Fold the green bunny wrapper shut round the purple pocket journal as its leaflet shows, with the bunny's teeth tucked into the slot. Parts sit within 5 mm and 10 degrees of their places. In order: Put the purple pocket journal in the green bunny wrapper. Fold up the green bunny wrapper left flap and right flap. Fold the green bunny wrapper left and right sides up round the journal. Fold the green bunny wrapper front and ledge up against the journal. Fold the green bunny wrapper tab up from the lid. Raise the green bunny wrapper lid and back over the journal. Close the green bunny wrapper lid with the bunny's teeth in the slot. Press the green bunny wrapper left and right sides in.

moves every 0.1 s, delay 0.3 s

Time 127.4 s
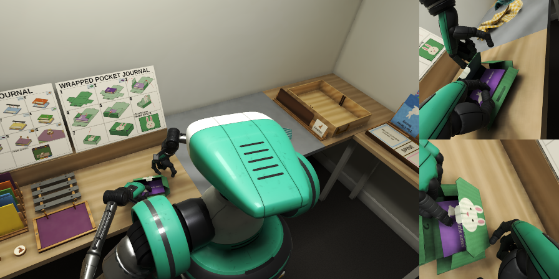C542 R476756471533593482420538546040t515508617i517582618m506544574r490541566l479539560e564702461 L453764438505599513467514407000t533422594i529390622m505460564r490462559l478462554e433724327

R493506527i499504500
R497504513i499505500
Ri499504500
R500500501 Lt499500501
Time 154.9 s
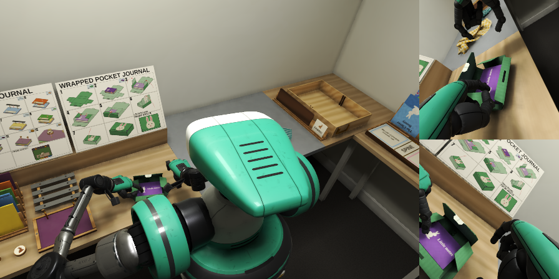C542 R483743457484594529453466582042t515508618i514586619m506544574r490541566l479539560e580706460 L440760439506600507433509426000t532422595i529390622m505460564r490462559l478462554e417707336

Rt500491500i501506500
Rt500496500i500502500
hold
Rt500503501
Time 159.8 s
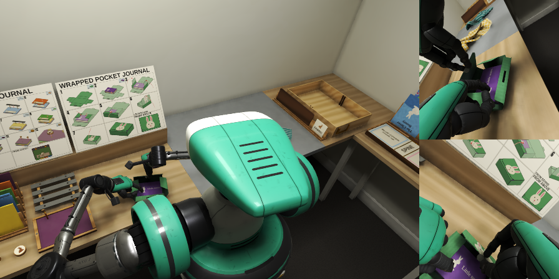C542 R459744461504600493459508591000t515536623i516557624m507544569r490540561l478540555e551704457 L440760439506600507433509426000t532422595i529390622m505460564r490462559l478462554e416707336

R499499505487500495500m500500502r500500502l500500502
R500499503491500496500i500502500m500500502r500500502
R500499501495500498500t500499500m500501502r500500502
Rl501499501
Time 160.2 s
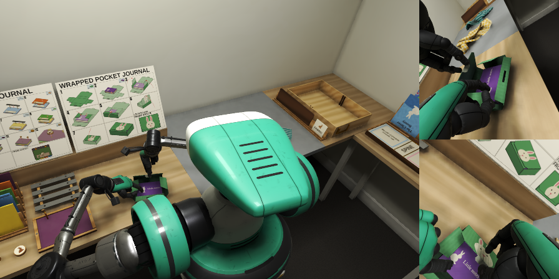C542 R458744463514595470461533586011t515528624i515566625m507543572r490540564l478540557e546702456 L440760439506600507433509426000t532422595i529390622m505460564r490462559l478462554e416707336

Rr500500501
hold
hold
Rt500495501i499506501
Rt500484502i499518502
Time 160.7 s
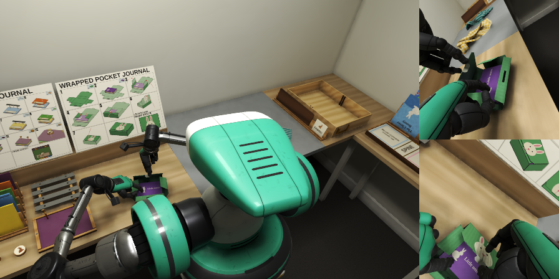C542 R458743463516593466462537585013t515527624i515567625m507544574r490540566l479539559e545701455 L440760439506600507433509426000t532422595i529390622m505460564r490462559l478462554e416707336

Rt500472501i499530500
Rt500468499i500531498
R500500500t500475497i501522497
Rt500486497
hold
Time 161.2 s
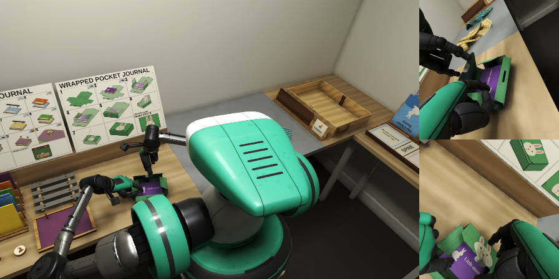C542 R458743463515593466462537585053t515502626i514596626m507544574r490540566l479539559e545701455 L440760439506600507433509426000t532422595i529390622m505460564r490462559l478462554e416707336

hold
hold
hold
R500499504t500510502i500489502 L501496499502501502500
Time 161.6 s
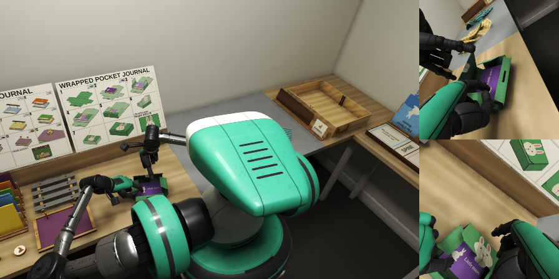C542 R458744463515593466462537585072t515488623i515606624m507544574r490540566l479539559e545701455 L440760439506600507433509426000t532422595i529390622m505460564r490462559l478462554e416707336

R499499508499499499500t500515501i500483500 L502492499504502504500
R498499512498498499500t500515499i500484497 L503489498506503505500
R497500515498498499500t500511494i500490494 L503489496507504506500
R497501516498499499500t500505496i500496494 L504491495508505507500
R497502516498499499500t500503497i500499500 L505492495508505507500
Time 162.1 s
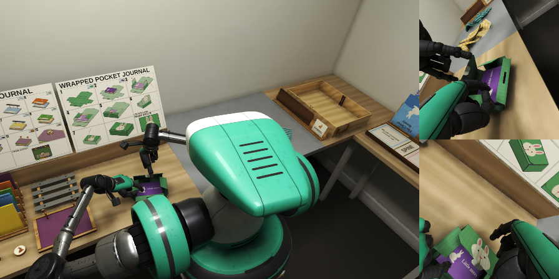C542 R458743466517592465461539583050t515502624i515589624m507544574r490540566l479539559e544700455 L441757438501599512431509429000t532422595i529390622m505460564r490462559l478462554e416706334

R497502516498499499500t500505502i500494498m500500499r500500499 L505495494508505506500
R496503515497499499500t500501497i500500499m499500500r500500501 L506496493508505506500
R497506514497499499500t499500497r500500501 L506498492508505506500
R497508512497499499500r500500501 L506500492508505506500
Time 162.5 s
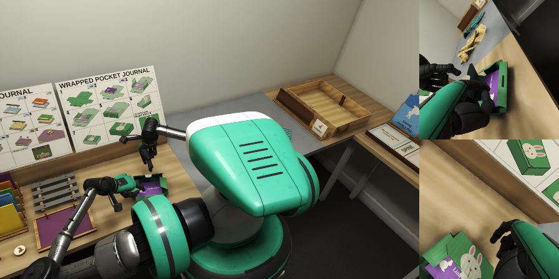C542 R456744473519591462460542581042t515508620i515585620m507544574r490540566l479539559e540697454 L443754437492597524425510435000t532422595i529390622m505460564r490462559l478462554e415702329

R498512508496499498500t500499499e488491497 L505501492508505505500
R498514504496499498500e488490497 L505502492508506505500
R499515501496500498500e490493496 L505504493508506505500
R500515498496500498500e492495496 L504505493508506505500
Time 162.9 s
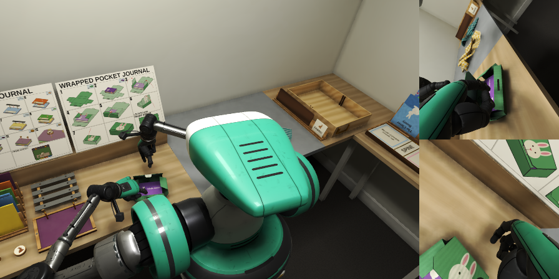C542 R455748478522588457460548578041t514508618i515585618m506544574r490540566l479539559e535694452 L445753434485592536419510442000t532422595i529390622m505460564r490462559l478462554e414698323

R500514496497500499500e494498496 L503507494507507505500
R500511495497500499500e495499496 L503509495507508504500
R501510490495500498500e493499494 L502513497507508503500
R502510486494500496500e491499494 L500517500507507503500
